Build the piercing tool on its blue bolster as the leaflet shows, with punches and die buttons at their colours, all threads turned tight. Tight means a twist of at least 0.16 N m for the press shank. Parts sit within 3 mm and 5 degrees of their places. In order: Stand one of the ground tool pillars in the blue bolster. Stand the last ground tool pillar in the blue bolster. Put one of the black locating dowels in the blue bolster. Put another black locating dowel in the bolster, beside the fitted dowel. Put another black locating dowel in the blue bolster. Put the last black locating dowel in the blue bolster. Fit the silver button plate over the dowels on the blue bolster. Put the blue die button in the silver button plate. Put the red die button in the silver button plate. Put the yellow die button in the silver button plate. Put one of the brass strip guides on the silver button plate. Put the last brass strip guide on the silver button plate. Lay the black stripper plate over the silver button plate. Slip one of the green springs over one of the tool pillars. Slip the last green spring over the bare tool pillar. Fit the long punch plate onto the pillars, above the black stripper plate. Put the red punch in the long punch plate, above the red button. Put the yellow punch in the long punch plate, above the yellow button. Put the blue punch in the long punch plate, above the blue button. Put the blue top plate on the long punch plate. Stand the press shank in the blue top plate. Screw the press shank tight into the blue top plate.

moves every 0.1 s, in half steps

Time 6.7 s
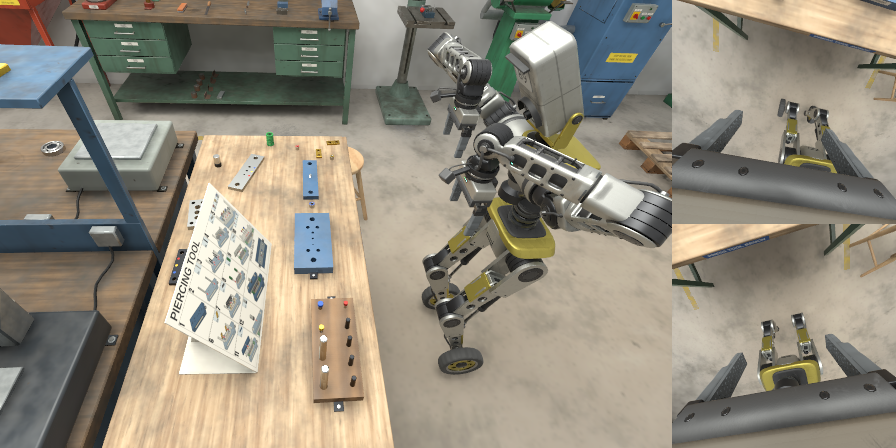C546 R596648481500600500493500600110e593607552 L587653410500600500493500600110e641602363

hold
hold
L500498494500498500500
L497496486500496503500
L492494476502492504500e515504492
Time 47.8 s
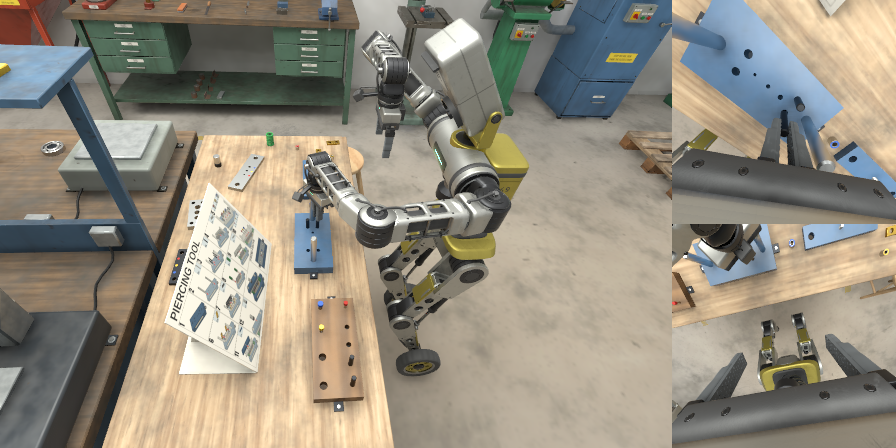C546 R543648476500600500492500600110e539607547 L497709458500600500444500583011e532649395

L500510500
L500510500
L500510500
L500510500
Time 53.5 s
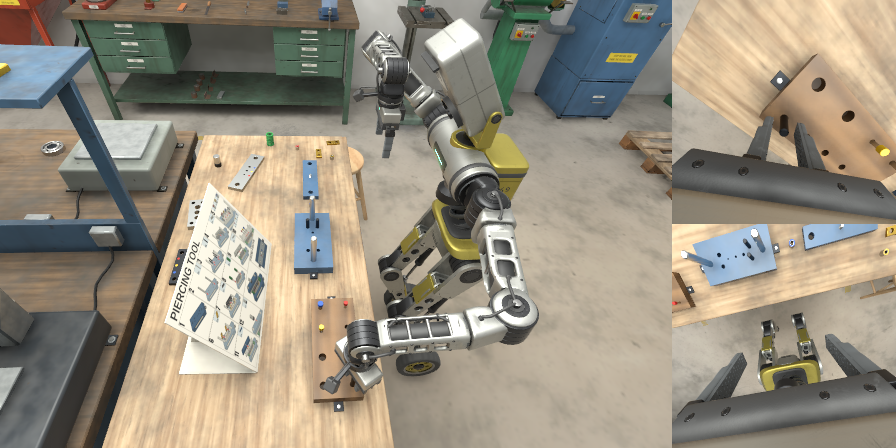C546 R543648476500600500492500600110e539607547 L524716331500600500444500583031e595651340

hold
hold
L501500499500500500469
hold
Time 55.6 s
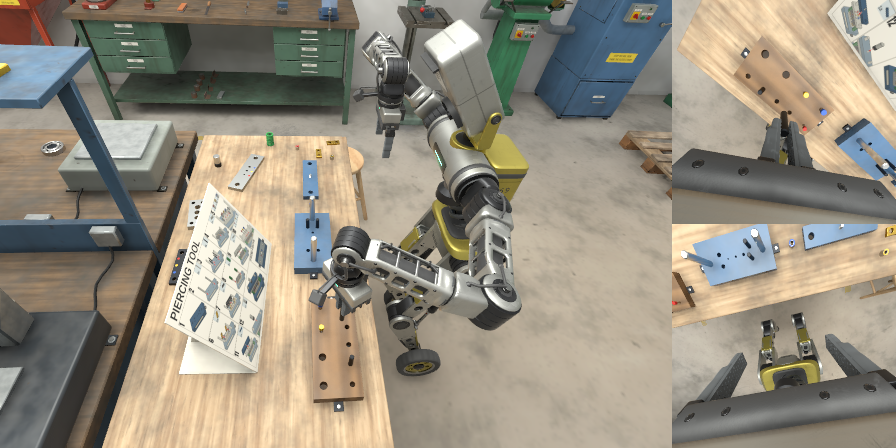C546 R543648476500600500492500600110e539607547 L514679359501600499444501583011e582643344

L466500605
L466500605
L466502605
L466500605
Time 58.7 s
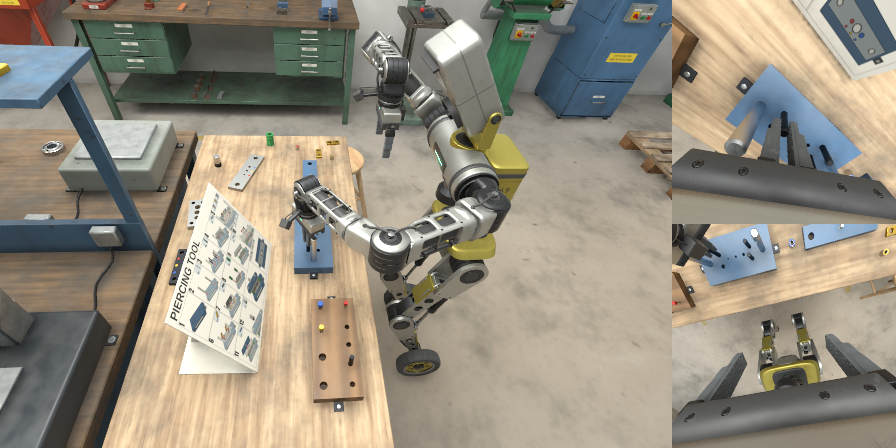C546 R543648476500600500492500600110e539607547 L491711432500600500444500583011e539651379

L500512500
L500510500
L500510500
L500510500
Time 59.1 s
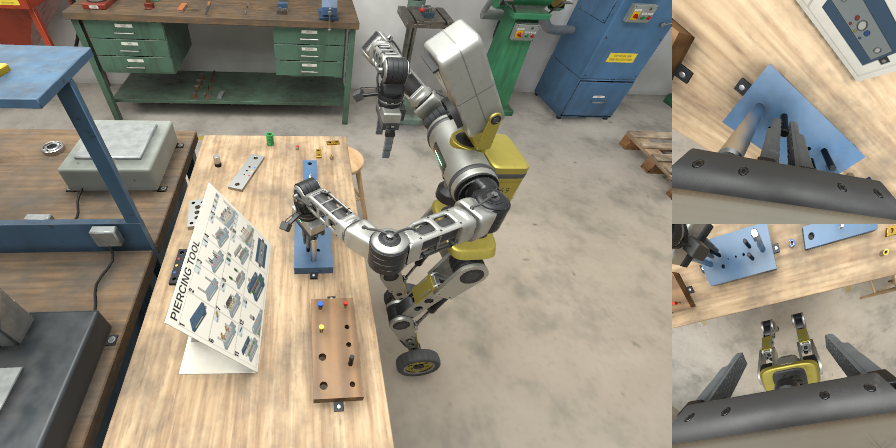C546 R543648476500600500492500600110e539607547 L491713432500600500444500583011e539652379

L501510499e500498500
L500510500e501496499
L500508500
hold
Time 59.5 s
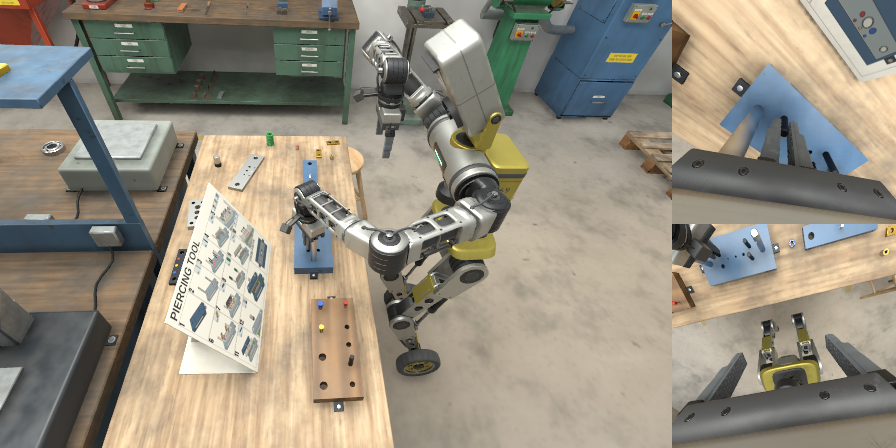C546 R543648476500600500492500600110e539607547 L491715432500600500444500583011e538652379

hold
hold
L500502500500500500510
L500498500500500500508
L500486500
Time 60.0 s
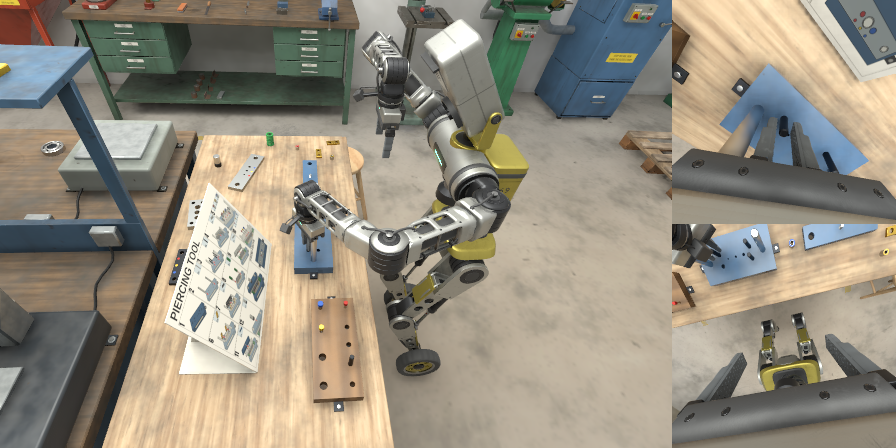C546 R543648476500600500492500600110e539607547 L491715432500600500444500583019e538652379

L500468500
L500446500
L500426497
L502408491
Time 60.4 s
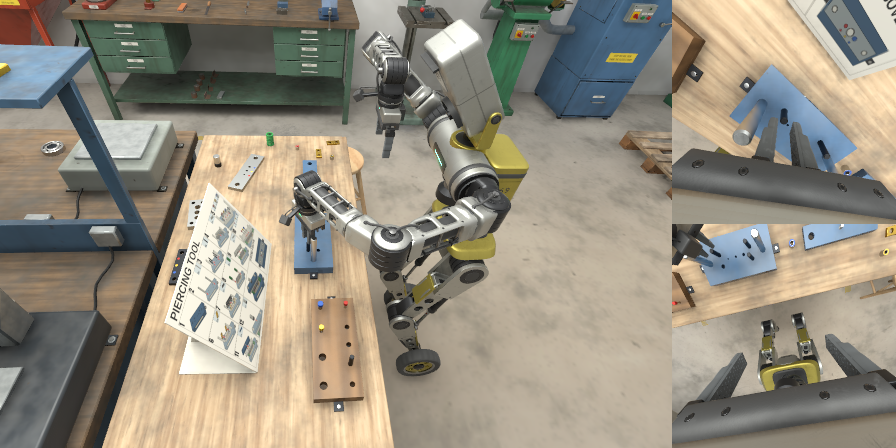C546 R543648476500600500492500600110e539607547 L491705432500600500444500583019e539648378

L508406480500500500503
L519428452e527464462
L529456424e543480439
L534482404e555494428
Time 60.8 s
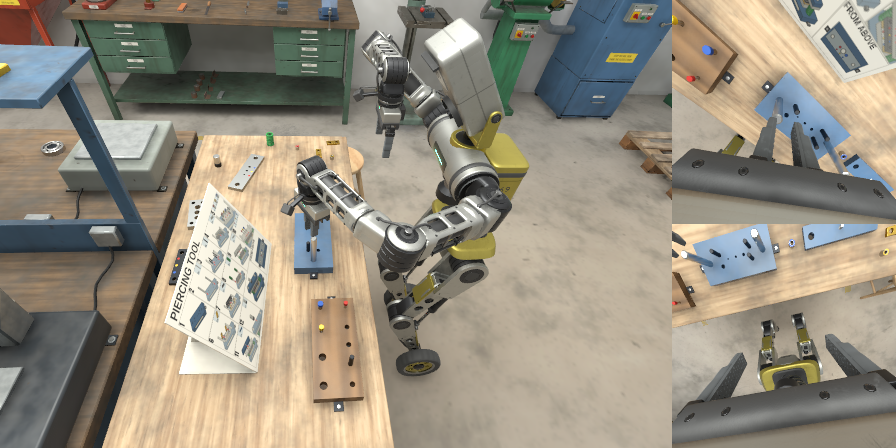C546 R543648476500600500492500600110e539607547 L494689423500600500444500583022e544641371

L537496398e559504430
L538500399e564508434
L537500401500498500503e565508441
L535502399e568508446
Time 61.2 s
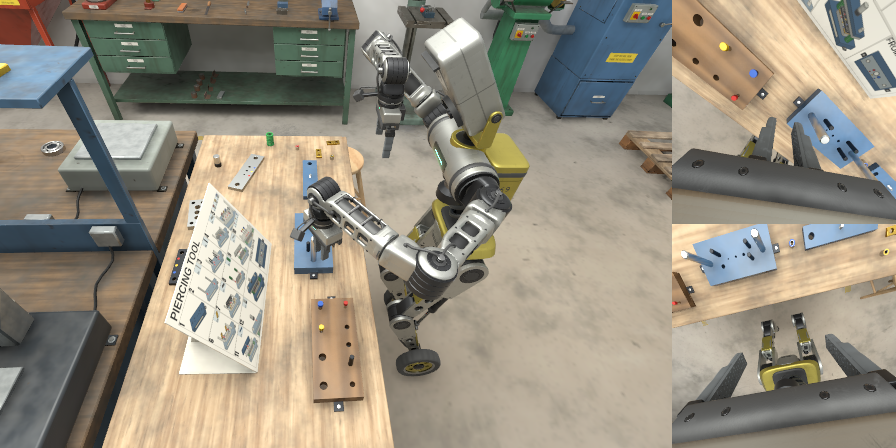C546 R543648476500600500492500600110e539607547 L502688401500600500443500582025e558642356

L537500398e573506450
L538500399
L538500399
L535500399
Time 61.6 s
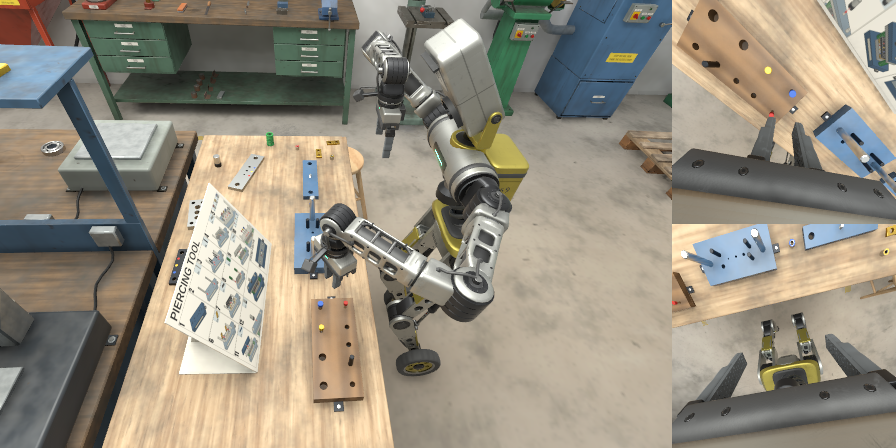C546 R543648476500600500492500600110e539607547 L510688380500600500443499582025e574644346

L535500399499500499504
L538500399
L537504401500500500500
L535516402
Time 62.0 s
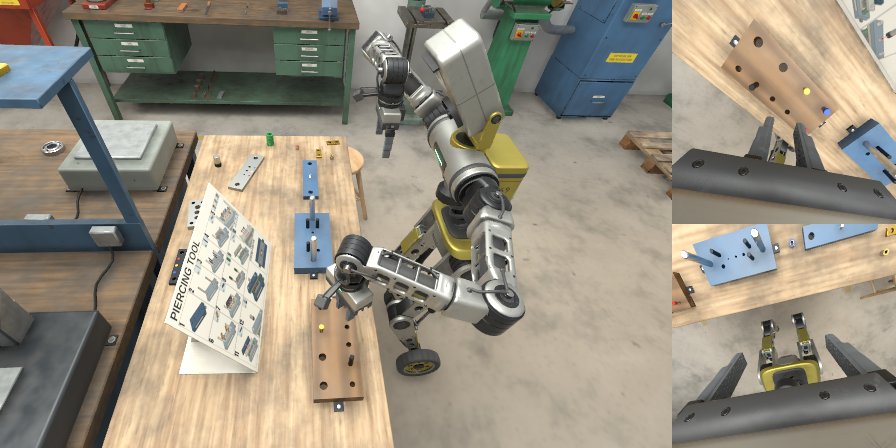C546 R543648476500600500492500600110e539607547 L518689358500600500443500582029e587647342

L533534411
L524554435
L513566463
L504556484
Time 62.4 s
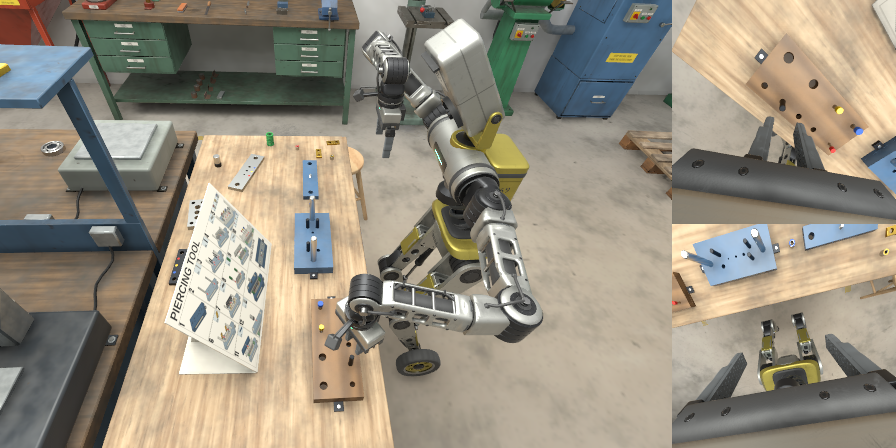C546 R543648476500600500492500600110e539607547 L523699344500600501443500582029e595649340

L501540496
L500520500
hold
L500500500
hold
L500502500
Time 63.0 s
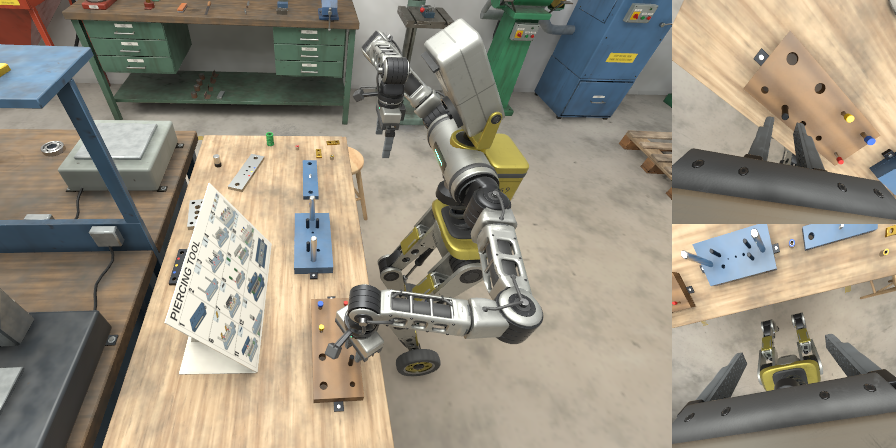C546 R543648476500600500492500600110e539607547 L523704343500600500443500582029e596650340

L499512501
L497526500
L497536500
L497540500
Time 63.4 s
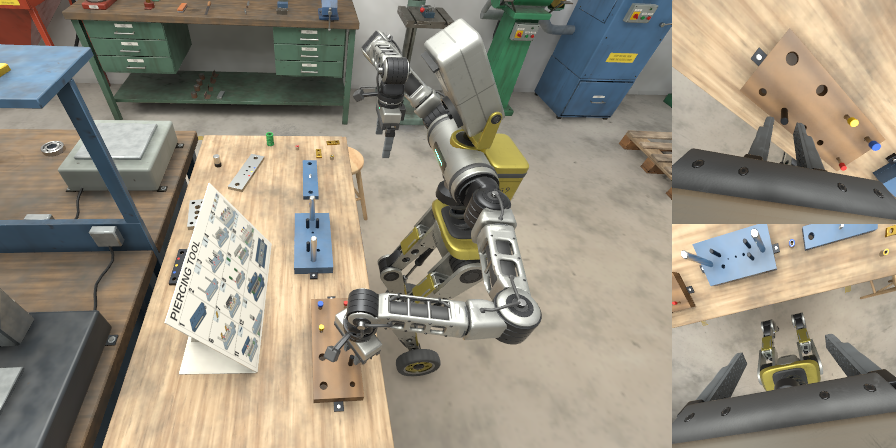C546 R543648476500600500492500600110e539607547 L523709343500600500443500582029e595651340

L500536500
L500530500
L500516500
L500506500
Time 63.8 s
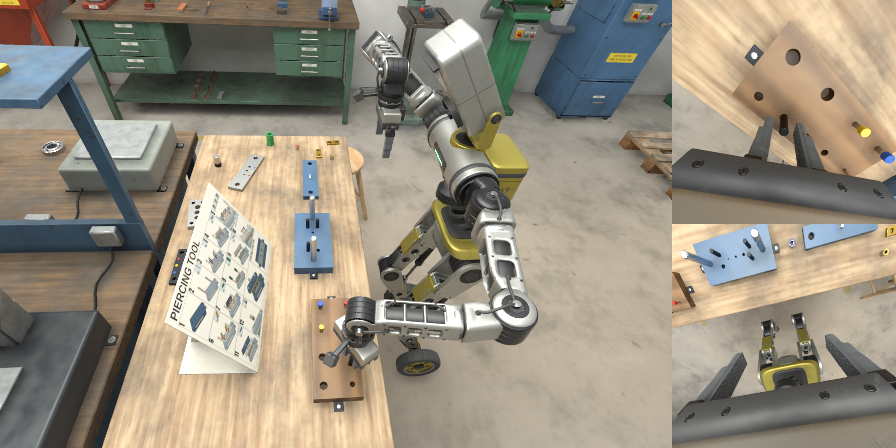C546 R543648476500600500492500600110e539607547 L523715343500600500443500582029e595652340

hold
L500500500500500500471
hold
hold
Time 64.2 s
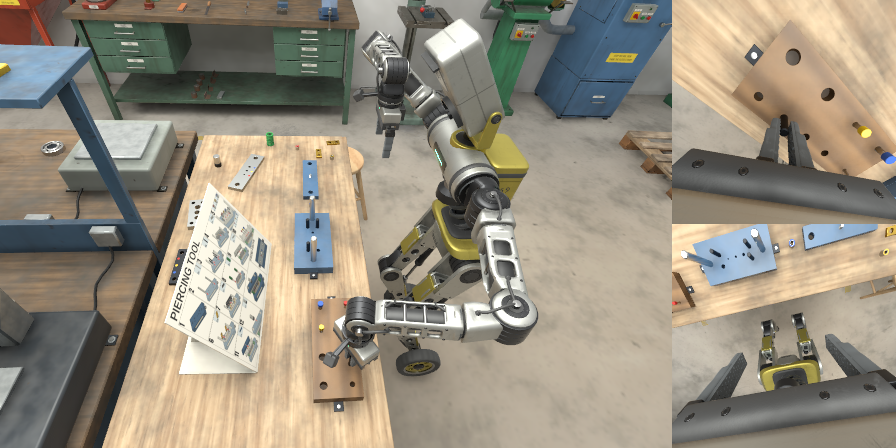C546 R543648476500600500492500600110e539607547 L523715343500600500443500582011e595652340

hold
L500498500
L500486500
L500470500
L500454500
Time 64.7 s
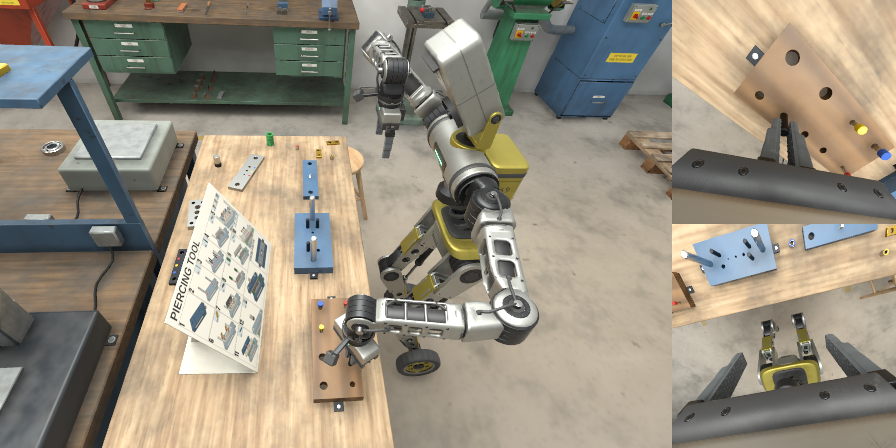C546 R543648476500600500492500600110e539607547 L523712343500600500443500582011e595651340

L500444500
L500424503
L499410513e494482503
L496426548e486480506
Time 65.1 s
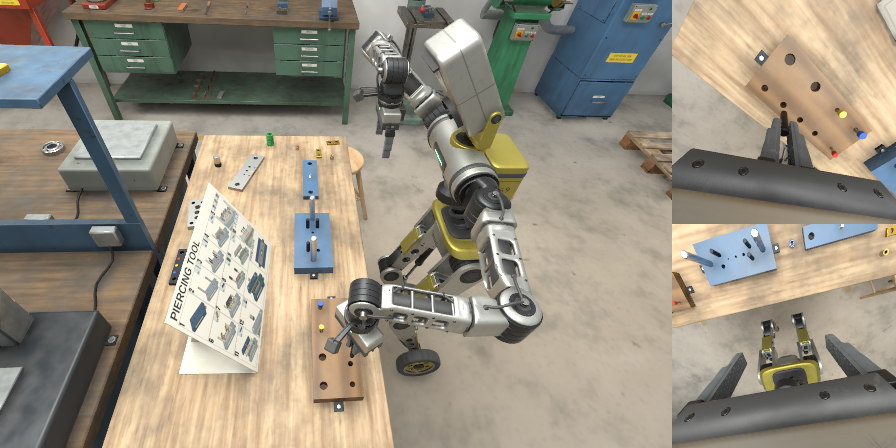C546 R543648476500600500492500600110e539607547 L523697344500600500443500582011e595649340

L494454584
L492480604
L492492609
L494500614
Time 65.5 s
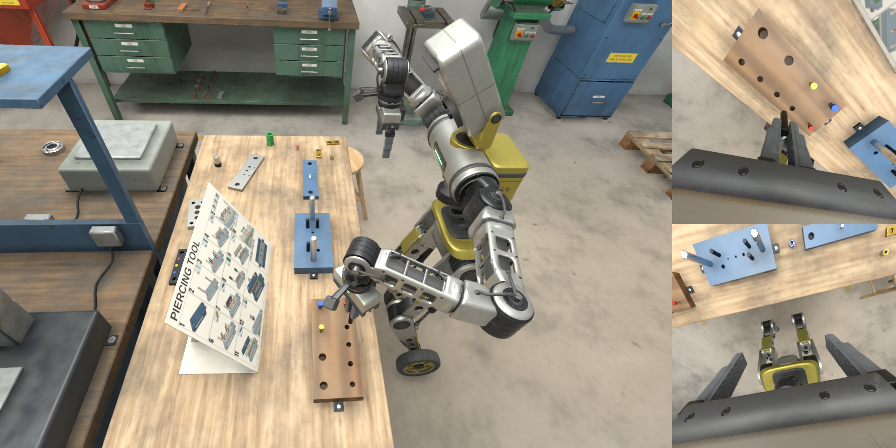C546 R543648476500600500492500600110e539607547 L521691364500600500443500582011e589647341

L492502615
L491500614
L491500614e433486526
L489500612e431480531
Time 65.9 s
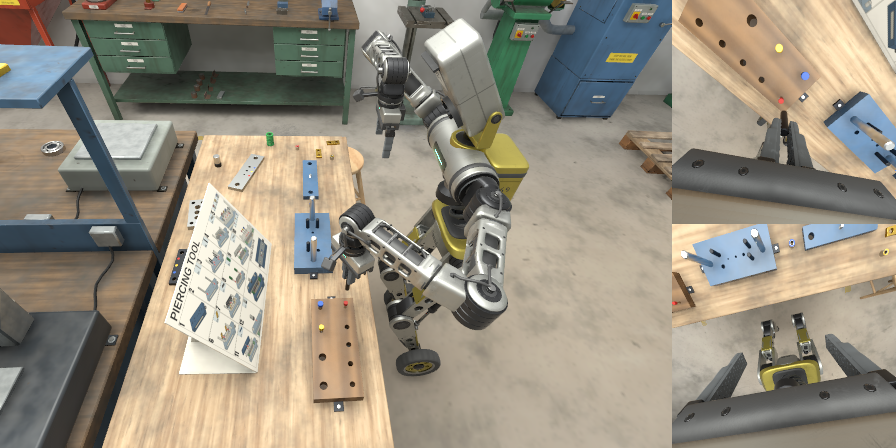C546 R543648476500600500492500600110e539607547 L520691389500600500443500582011e576645345

L485500611
L474500609
L461500605
L448500599
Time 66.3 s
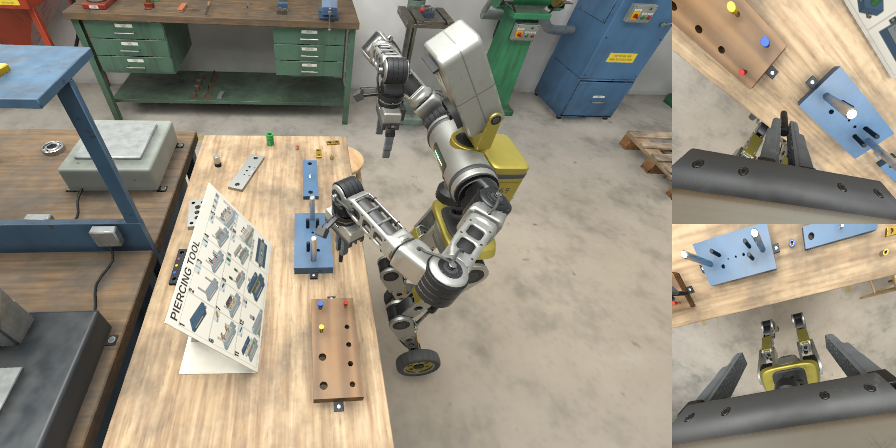C546 R543648476500600500492500600110e539607547 L514691412500600500443500582011e559642356

L439500593
L434512586
L438526576
L458554549e462514550
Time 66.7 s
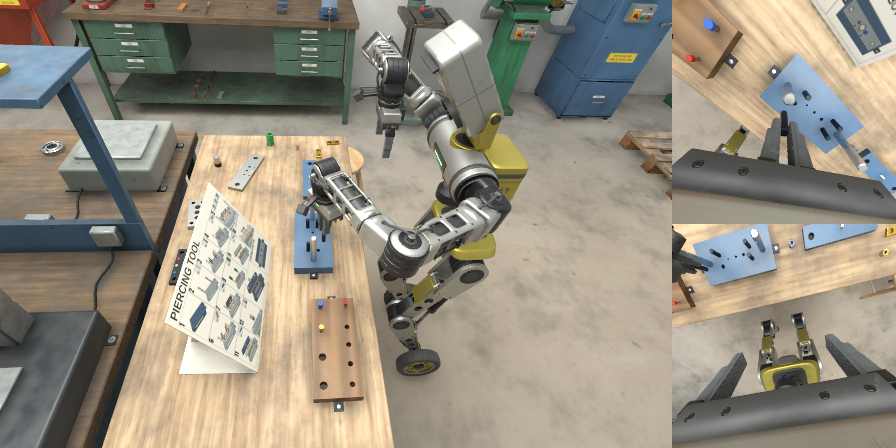C546 R543648476500600500492500600110e539607547 L501694430501600500443500582011e543643372

L481574521e484524521
L496568502501502501500e496530502
L500546497
L500522497
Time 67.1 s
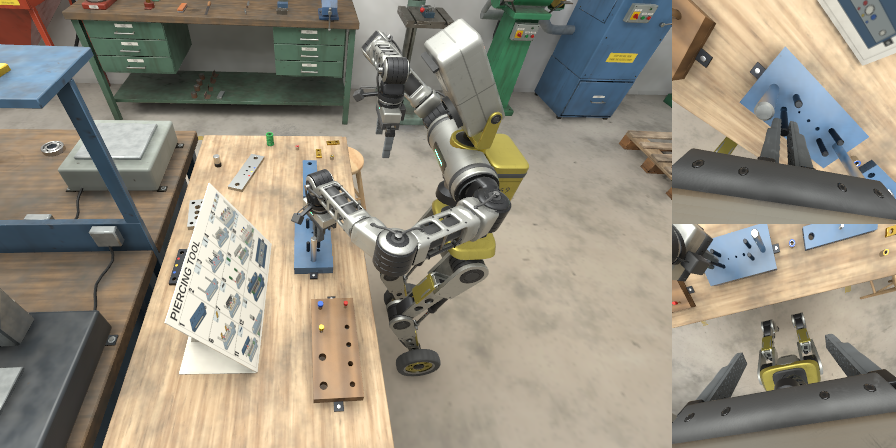C546 R543648476500600500492500600110e539607547 L499706433500600500444500583011e541648375

hold
hold
hold
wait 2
L500504500
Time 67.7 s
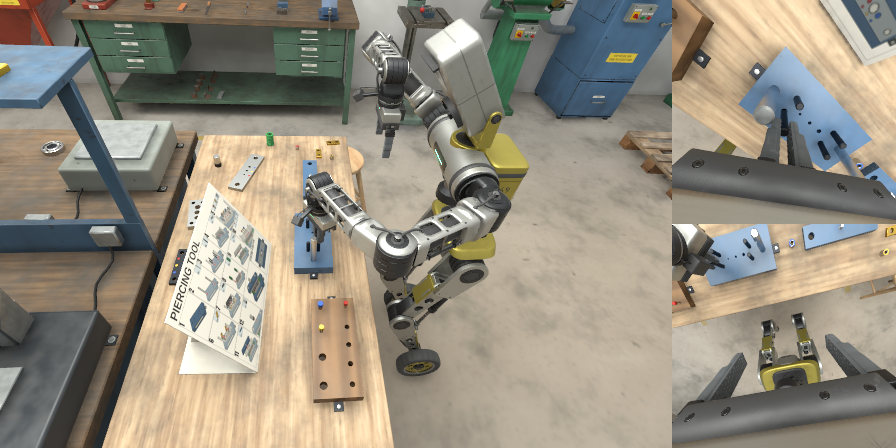C546 R543648476500600500492500600110e539607547 L499708433500600500444500583011e541648374

L500508500
L500510500
L500510500
L500510500
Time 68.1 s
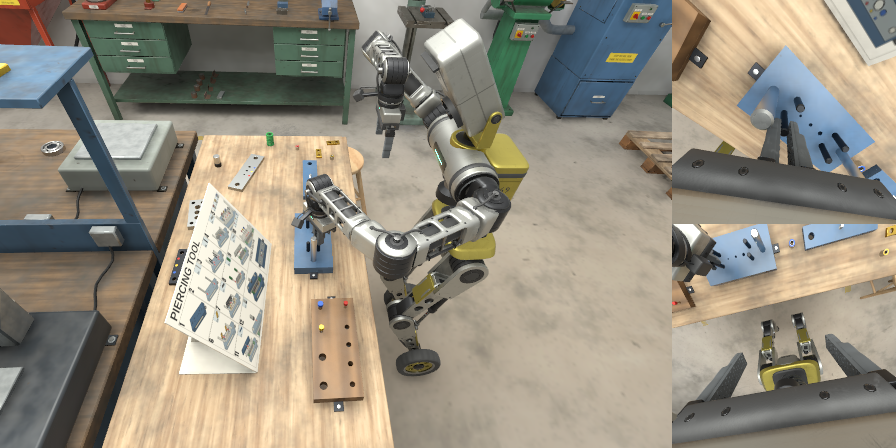C546 R543648476500600500492500600110e539607547 L499710433500600500444500583011e541649374

L500510500
L500512500
L500512500
L500510500
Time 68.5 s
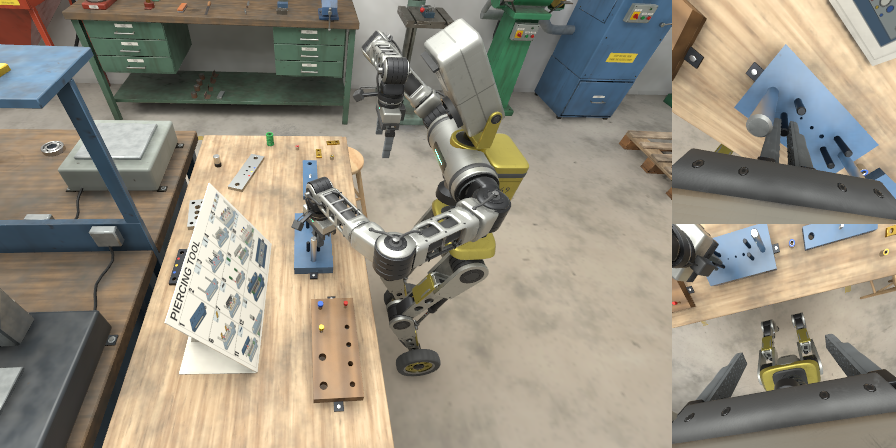C546 R543648476500600500492500600110e539607547 L499712433500600500444500583011e541650375

L500510500
L500510500
L500510500
L500510500
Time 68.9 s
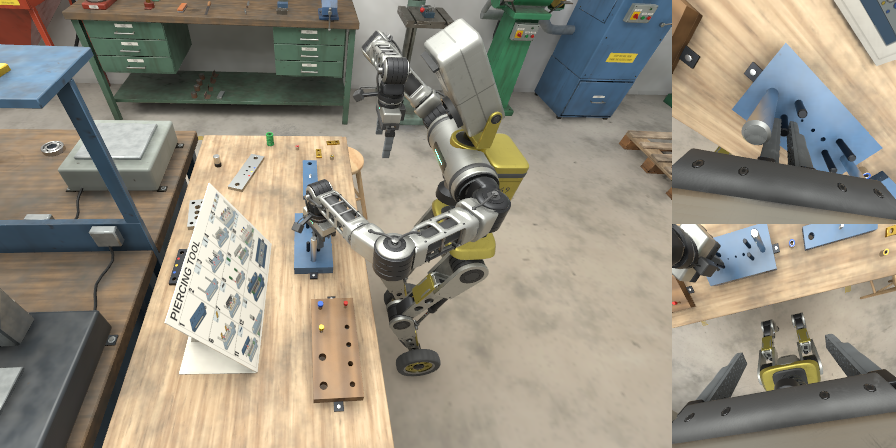C546 R543648476500600500492500600110e539607547 L499714433500600500444500583011e541652375

L500510500
L500506500
hold
hold
R493506513 L500502500500500500510
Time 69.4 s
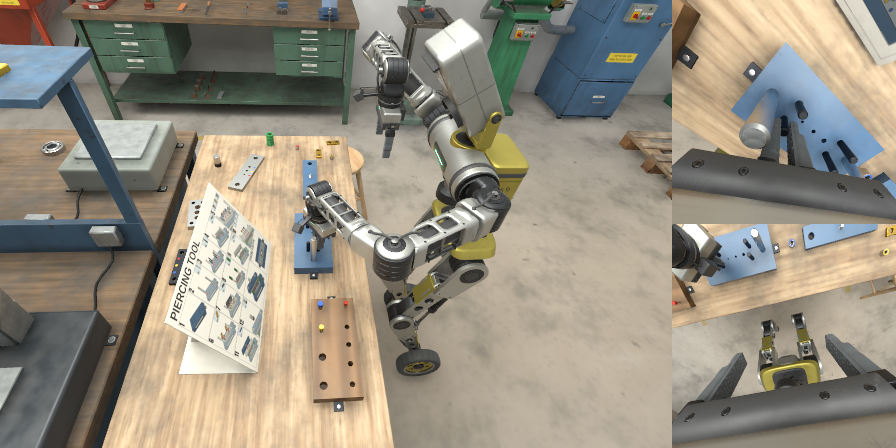C546 R543648476500600500492500600110e539607547 L499715433500600500444500583011e541652375

R484512529500498500496 L500498500500500500508
R474520552 L500484500
R465526571500498500493 L500466500
R460532585500496500500 L500442500
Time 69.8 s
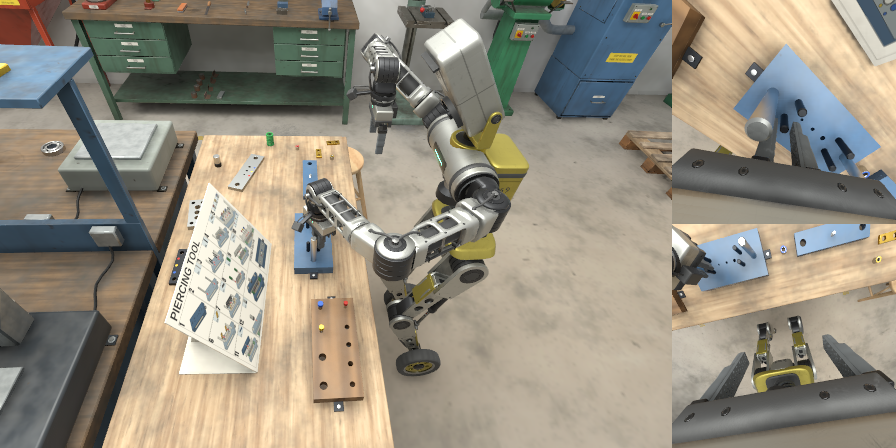C546 R538652486500600500491500600103e540613557 L499712433500600500444500583019e541651375

R456534595500496500496 L501422499
R456536598500496500500 L509410484500494500500e511452488
R458536599501496501496 L518412465500488500507
R465538601501496501500e550548573 L533436438500482500500
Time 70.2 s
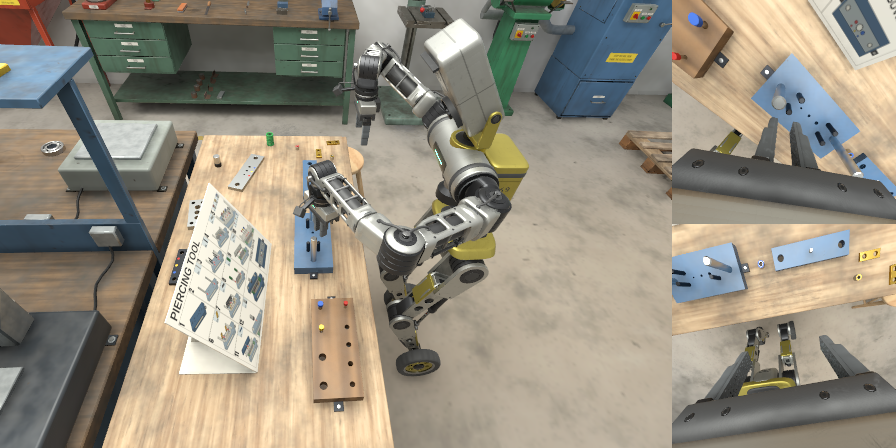C546 R528660507500600499488501599095e546625574 L501694429500600500440499580019e544642371

R476538603501496501496 L545464416499476499510
R489538604500496500500 L546480415499474499500
R500536606500496500496 L539486425500478500500
R513536607503496500500 L529492445500484500500
